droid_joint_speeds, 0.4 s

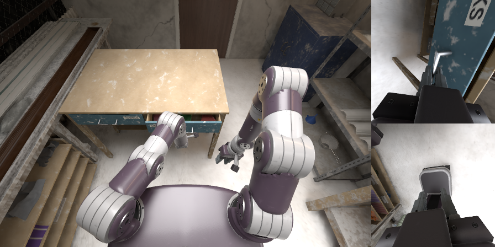R joints 10 38 22 126 101 14 -113, 315 -182 883, -1 25 -97, 1 -97 -25, 35. L joints -25 106 -28 93 31 -37 83, 571 24 732, 70 2 -71, 71 0 70, 12. Torso joints 775. Base. Head 0 55. Camera 14 -3 1640, 57 0 -82, 0 -100 0

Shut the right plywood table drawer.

[0.00, 0.00, 0.00, 0.00, 0.00, 0.00, 0.00, 0.63, 0.07, 0.10, 0.00, -0.41, 0.18, 0.24, -0.30, 1.00, 0.000, 0.000, 0.000, 0.000, 0.00, 0.00]
